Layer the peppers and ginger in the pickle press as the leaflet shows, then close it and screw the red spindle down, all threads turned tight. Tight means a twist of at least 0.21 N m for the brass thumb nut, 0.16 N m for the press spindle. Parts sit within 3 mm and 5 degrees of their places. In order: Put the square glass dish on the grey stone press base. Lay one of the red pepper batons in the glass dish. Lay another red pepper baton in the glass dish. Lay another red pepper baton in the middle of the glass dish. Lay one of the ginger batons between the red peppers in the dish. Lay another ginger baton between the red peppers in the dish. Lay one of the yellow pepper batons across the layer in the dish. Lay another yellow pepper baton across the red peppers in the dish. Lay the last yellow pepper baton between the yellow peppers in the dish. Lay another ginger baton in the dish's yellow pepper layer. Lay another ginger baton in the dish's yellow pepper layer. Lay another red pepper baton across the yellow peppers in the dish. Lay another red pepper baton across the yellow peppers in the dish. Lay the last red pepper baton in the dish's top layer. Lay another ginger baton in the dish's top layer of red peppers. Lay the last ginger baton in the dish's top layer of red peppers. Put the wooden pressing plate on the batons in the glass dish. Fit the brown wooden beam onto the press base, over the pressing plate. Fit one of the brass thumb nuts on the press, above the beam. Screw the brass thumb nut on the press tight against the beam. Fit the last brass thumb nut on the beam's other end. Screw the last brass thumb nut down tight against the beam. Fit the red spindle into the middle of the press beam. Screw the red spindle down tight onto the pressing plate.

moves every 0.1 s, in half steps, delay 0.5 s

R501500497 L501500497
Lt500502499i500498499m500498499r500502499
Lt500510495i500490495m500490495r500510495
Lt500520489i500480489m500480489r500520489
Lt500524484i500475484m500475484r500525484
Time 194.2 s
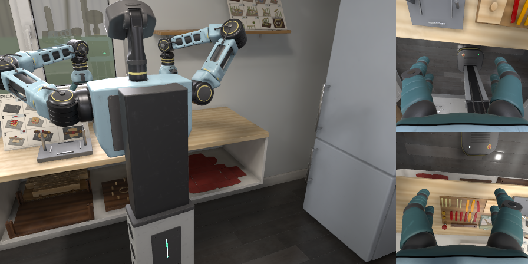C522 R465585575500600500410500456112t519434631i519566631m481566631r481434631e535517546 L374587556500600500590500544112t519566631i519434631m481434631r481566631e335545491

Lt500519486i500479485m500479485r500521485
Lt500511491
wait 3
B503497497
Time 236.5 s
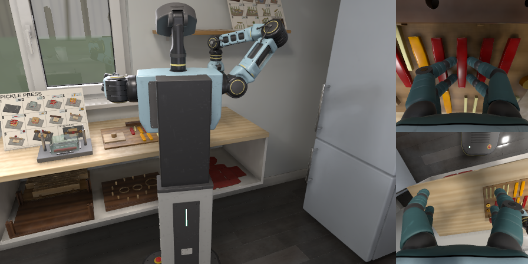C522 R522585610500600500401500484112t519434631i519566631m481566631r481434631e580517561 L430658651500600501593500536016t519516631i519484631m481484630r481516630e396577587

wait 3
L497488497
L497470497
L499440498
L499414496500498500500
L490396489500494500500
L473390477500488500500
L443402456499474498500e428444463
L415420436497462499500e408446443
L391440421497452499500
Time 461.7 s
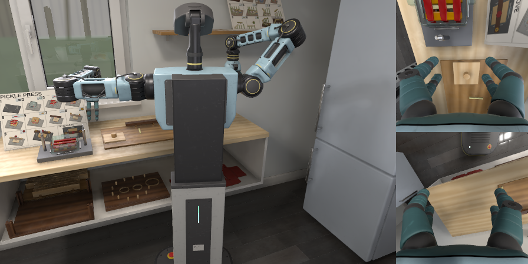C522 R544585613500600500400500491112t519434631i519566631m481566631r481434631e598516560 L364622606490599496466500594082t519549631i519451631m481451631r481548631e368568531

L621554594499504509500
L615562588499504509500
L592578570
L566590549501502504500
L537584527
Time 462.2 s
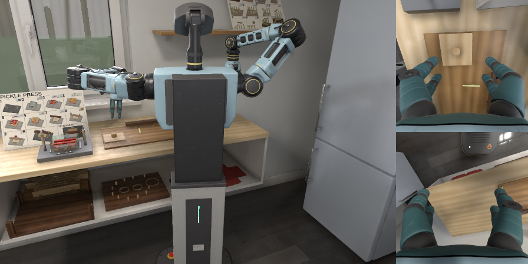C522 R544585613500600500400500491112t519434631i519566631m481566631r481434631e598516560 L390627627482598493468501595082t519549631i519451631m481451631r481548631e374562562

L517568511503502501500
L505542502
hold
L499510498
hold
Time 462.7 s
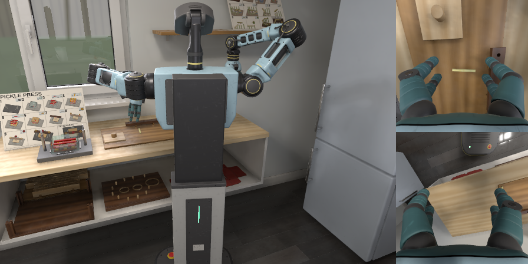C522 R544585613500600500400500491112t519434631i519566631m481566631r481434631e598516560 L408641641478597492469501595082t519549631i519451631m481451631r481548631e387566581

hold
hold
hold
hold
L499498498
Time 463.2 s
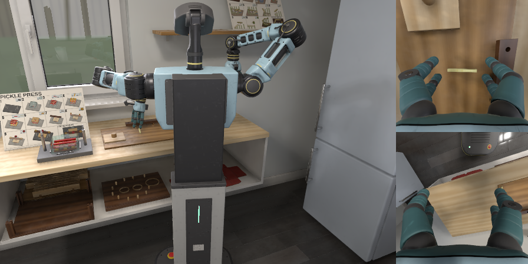C522 R544585613500600500400500491112t519434631i519566631m481566631r481434631e598516560 L409648642477597493470500595082t519549631i519451631m481451631r481548631e388568582

hold
hold
L499498498
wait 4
L499508498
L501518496
L501532496
L501542496
L501544497
L501538497
L501524497
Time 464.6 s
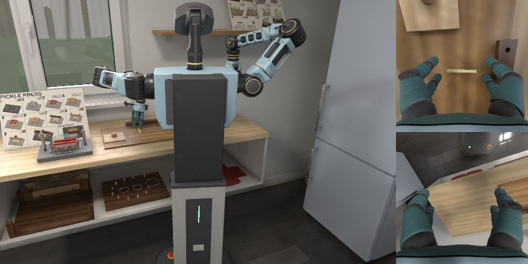C522 R544585613500600500400500491112t519434631i519566631m481566631r481434631e598516560 L409649642477597493470500595082t519549631i519451631m481451631r481548631e388569582

hold
hold
Lt500495500i500505500m500505500r500496500
Lt500491501i500514501m500514501r500486501
Lt500478499i500533497m500533497r500467497
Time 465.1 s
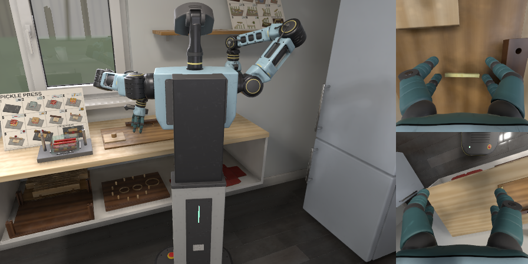C522 R544585613500600500400500491112t519434631i519566631m481566631r481434631e598516560 L409656642477597493470500595082t519549631i519451631m481451631r481548631e389572584

Lt500467494i500548487m500550487r500450487
Lt500504500i500493500m500499500r500501500
hold
Lm500493500r500508500
Lt500509500m500494500r500510500
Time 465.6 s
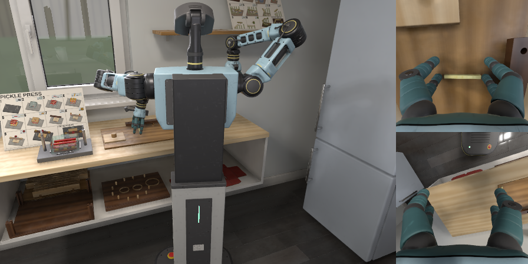C522 R544585613500600500400500491112t519434631i519566631m481566631r481434631e598516560 L409657642477597493470500595074t519545631i519455631m481453631r481547631e389572583

Lm500498500r500510500
Lr500510500
Lr500510500
Lr500511500
L498502501r500511500
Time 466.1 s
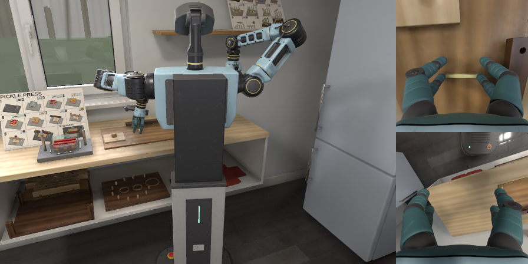C522 R544585613500600500400500491112t519434631i519566631m481566631r481434631e598516560 L409656642477597493470500595063t519541632i519462632m481457631r481538631e389572583

L498496501r500512500
L498492501
L497488499t500506500i500494500m500495500r500514499
L499488498r500511499
Lr500507499
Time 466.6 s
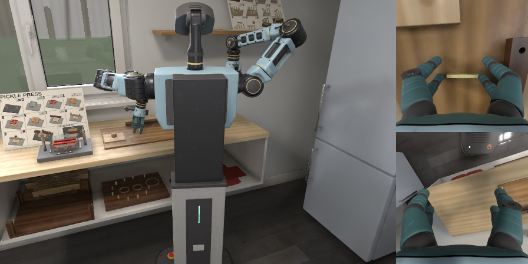C522 R544585613500600500400500491112t519434631i519566631m481566631r481434631e598516560 L409656641477597494470499595071t519544631i519456631m481455631r481541631e389572583

Lr500497501
L501498497r500493501
L501504497
L501510497r500495501
L502514499r500497500
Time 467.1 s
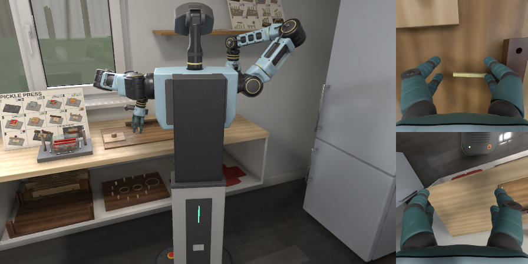C522 R544585613500600500400500491112t519434631i519566631m481566631r481434631e598516560 L409655642477597493470500595081t519549631i519452632m481452631r481557630e389571583

L500516500
hold
Lt500496500i500504500m500504500r500494501
L499512498r500493501
hold
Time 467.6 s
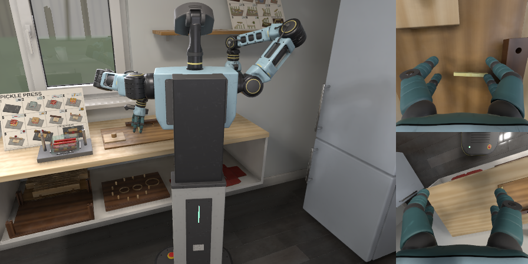C522 R544585613500600500400500491112t519434631i519566631m481566631r481434631e598516560 L409655642477597493470500595083t519550631i519450632m481451631r481552631e389571583

Lt500497500i500503500m500503500r500492501
Lt500499500i500501500m500501500r500495502
Lt500492500i500512500m500512500r500484502
Lt500483498i500526497m500526497r500469499
Lt500476496i500535493m500536493r500458495
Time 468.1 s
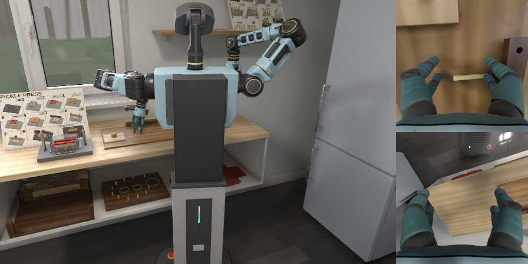C522 R544585613500600500400500491112t519434631i519566631m481566631r481434631e598516560 L409656642477597495470498595077t519546631i519453632m481453631r481552630e389572583

Lt500506500i500493500m500493500r500495501
Lt500514501m500486500
Lm500483500
Lm500490500r500500501
Lm500498500
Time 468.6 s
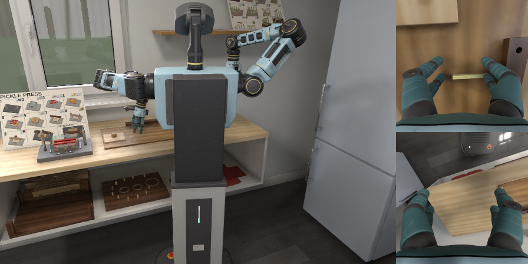C522 R544585613500600500400500491112t519434631i519566631m481566631r481434631e598516560 L409656642477597495470498595050t519534631i519468631m481467631r481543631e389572583

hold
Lm500502500
L499506496
L499500496m500501500
L499490498e504492505
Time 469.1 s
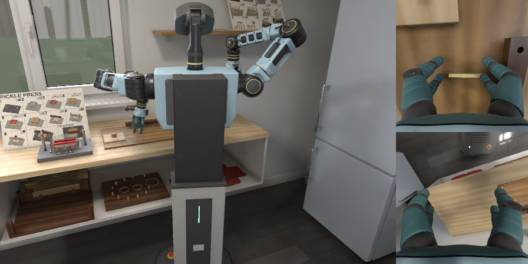C522 R544585613500600500400500491112t519434631i519566631m481566631r481434631e598516560 L409656642477597495470498595069t519544631i519458632m481454631r481544631e389572583

L496478501e504486507
L496466506t500506500i500493500m500495500r500505501
L496462508t500507500i500492499m500493500r500508500
L497466510
L498476507t500503500r500504499
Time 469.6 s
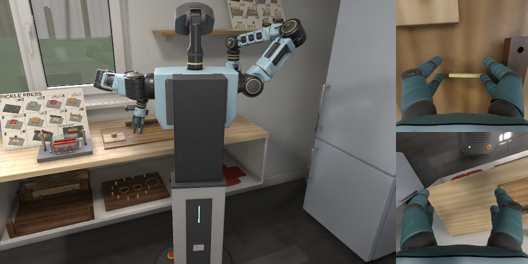C522 R544585613500600500400500491112t519434631i519566631m481566631r481434631e598516560 L409656642477597494470499595071t519544631i519456632m481455631r481545631e389572583

Li500498500
Lt500501500
hold
hold
hold
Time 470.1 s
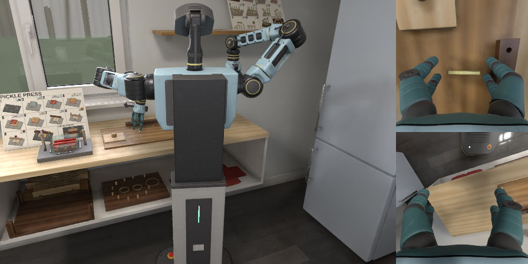C522 R544585613500600500400500491112t519434631i519566631m481566631r481434631e598517560 L409650644477597493470500595085t519551631i519449631m481449631r481551631e389569584

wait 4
L500510500
L500520500501502502500
L498530501
L498534501
L500534500
L501530497
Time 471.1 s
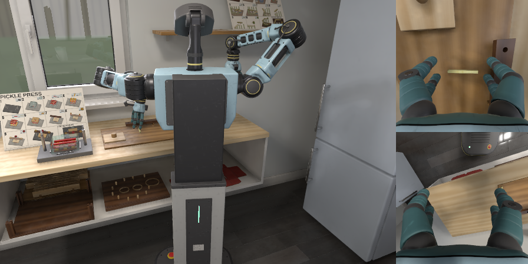C522 R544585613500600500400500491112t519434631i519566631m481566631r481434631e598517560 L409649644477597493470500595087t519551631i519448631m481449631r481551631e389568584

hold
L499510498
hold
Lt500495500i500505500m500505500r500495500
hold
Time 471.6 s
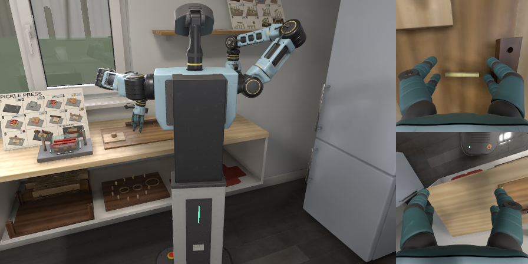C522 R544585613500600500400500491112t519434631i519566631m481566631r481434631e598517560 L408655645476597493471500596087t519551631i519448631m481449631r481551631e391571585

Lt500495500i500505500r500495500
Lt500496500i500505500m500506500r500494500
Lm500506500
Lt500496500i500506500m500507501r500493501
Lt500489500i500517500m500518501r500482500
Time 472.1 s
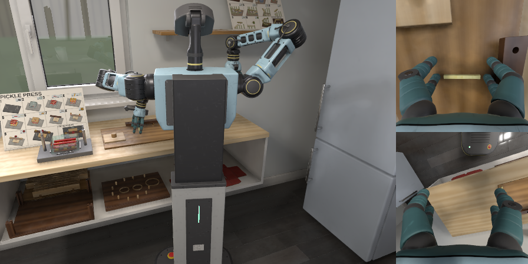C522 R544585613500600500400500491112t519434631i519566631m481566631r481434631e598517560 L408657645476597493471500596084t519549631i519450631m481449631r481550631e391572585

Lt500499500i500501500m500504500r500498500
Lt500502500i500497500m500503500
Lt500506500m500503500r500502500
L499502498
hold
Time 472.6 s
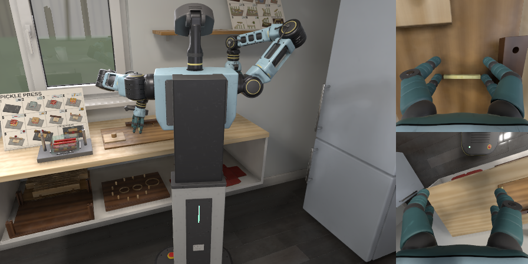C522 R544585613500600500400500491112t519434631i519566631m481566631r481434631e598517560 L408657645477597493471500596071t519543631i519457631m481452631r481546631e391572585

hold
L499490498m500504501
L499472498
L499440498
L498412494500502500500m500503500
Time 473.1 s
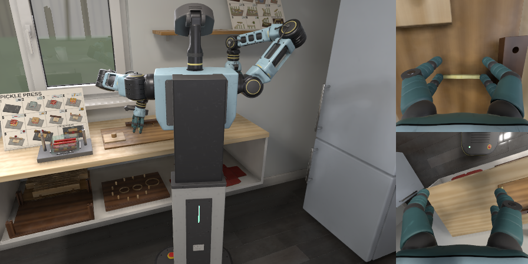C522 R544585613500600500400500491112t519434631i519566631m481566631r481434631e598517560 L408657645477597493471500596071t519544631i519457631m481454631r481544631e391572585

L486392484500508500500r500498500
L469388471500516500500
L441398446500532500500r500497500
L415414426498546501500
L397430409498556501500m500502500
L387440399498562501500
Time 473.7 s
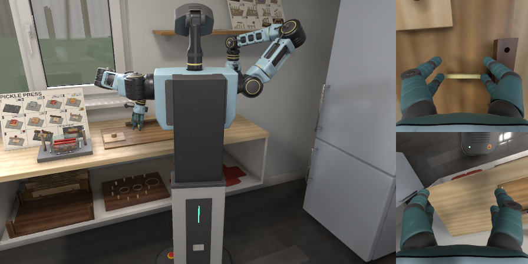C522 R544585613500600500400500491112t519434631i519566631m481566631r481434631e598517560 L408648645476597494472499596072t519544631i519456631m481456632r481546631e388567583

L386444395498564501500m500501500r500496501
L383448394498564501500
L383458392498566501500
L380468391498566501500r500496500
L378480390498568501500
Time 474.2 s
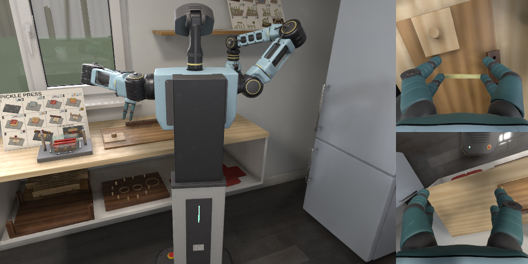C522 R544585613500600500400500491112t519434631i519566631m481566631r481434631e598517560 L395631634476597500495499600072t519544631i519456631m481456631r481545631e375562563

L375488389498568501500e516554349
L375496389499568503500e527556364
L377498388499568503500
L378502390499568503500m500503499
L379500389499568503500r500498499
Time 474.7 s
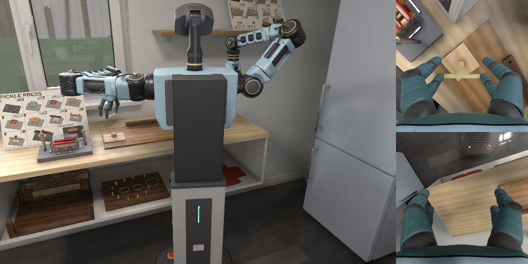C522 R544585613500600500400500491112t519434631i519566631m481566631r481434631e598517560 L373623615478597510537499593072t519544631i519456631m481455631r481544632e368569531

L383500394499564503500e531524436
L393498404501560502500e523516456
L416498423501548502500m500503500e516514473
L439498445501534502500
L465498466499520503500m500503501
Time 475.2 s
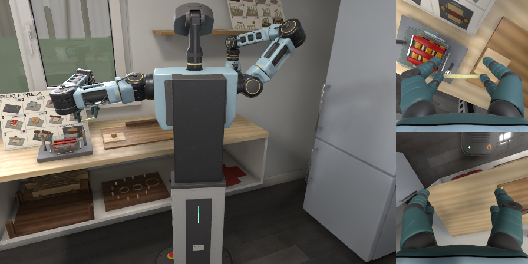C522 R544585613500600500400500491112t519434631i519566631m481566631r481434631e598516560 L350622594485597519574499568072t519544631i519456631m481455631r481544631e374578508

hold
Lm500504501r500497501
hold
hold
hold
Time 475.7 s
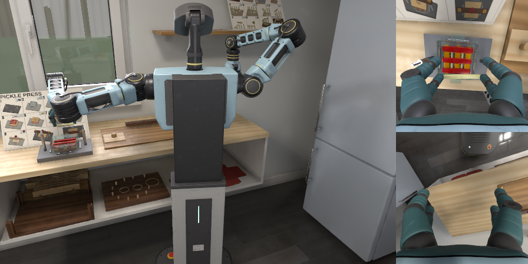C522 R544584613500600500400500491112t519434631i519566631m481566631r481434631e598516560 L333622580491597523591499541072t519544631i519456631m481455630r481544630e377580502

hold
hold
L504498499r500496500
hold
L504498499
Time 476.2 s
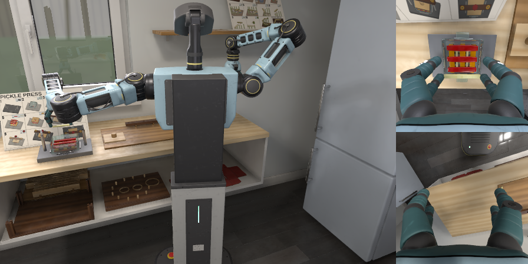C522 R544585613500600500400500491112t519434631i519566631m481566631r481434631e598516560 L330622578491597523593500537072t519544631i519456631m481456631r481545631e377580502

L504498499m500503500
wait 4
Lr500496500
hold
hold
L504508499
L504520499
L503544497500502500500
L501566497
L501588497e505514496
L501600497
L503594497
L503580497
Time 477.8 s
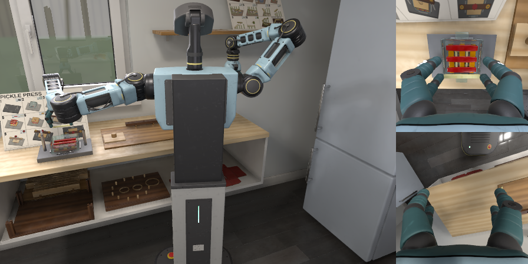C522 R544585613500600500400500491112t519434631i519566631m481566631r481434631e598516560 L331623578491597523593500537072t519544631i519456631m481456631r481544631e377580502

L503560497
L503542497
L503526497
hold
hold
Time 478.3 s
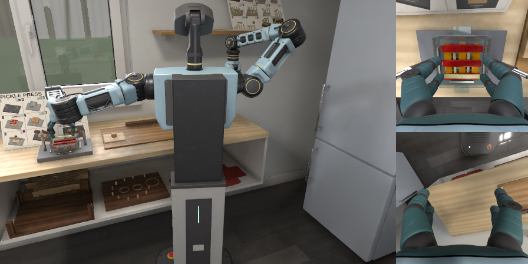C522 R544585613500600500400500491112t519434631i519566631m481566631r481434631e598517560 L331640578492597522593500536072t519544631i519456631m481456631r481544631e378582502

hold
hold
Lt500503500i500496500m500499501r500500501
Lm500498501r500501500
Lt500503500r500501500
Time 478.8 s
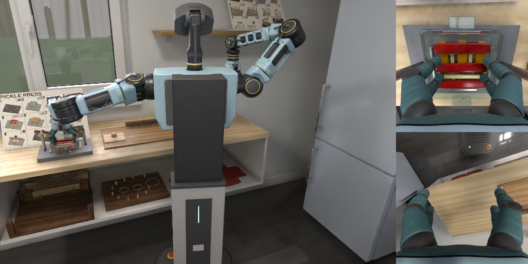C522 R544585613500600500400500491112t519434631i519566631m481566631r481434631e598516560 L331647578492597523593500536072t519544631i519456631m481456631r481544631e378582502

Lm500499500r500501500
L502492499m500499500r500502500
L502484499m500499499e503506497
L502470499r500502500
L502458499497500499500
L500438500485500494500
L498416501468500488500
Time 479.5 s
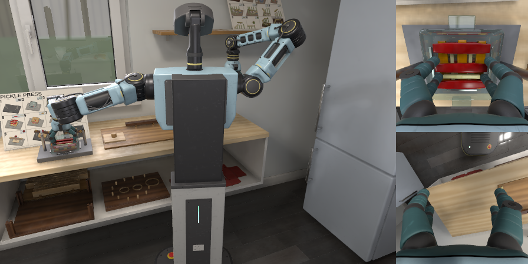C522 R544585613500600500400500491112t519434631i519566631m481566631r481434631e598516560 L331647578492597523593500536079t519547631i519453631m481453632r481546631e378582502

L499400503459500485500t500504500i500496500m500496500r500504500
L501394504463500485500e468464566
L504406505i500497500e479480550
L504426501485500494500
L504450499
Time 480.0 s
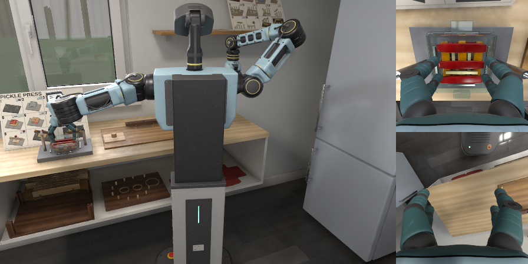C522 R544585613500600500400500491112t519434631i519566631m481566631r481434631e598517560 L331639578494598517593500536079t519547631i519452631m481453631r481547631e376580504

hold
hold
L502494499
hold
hold
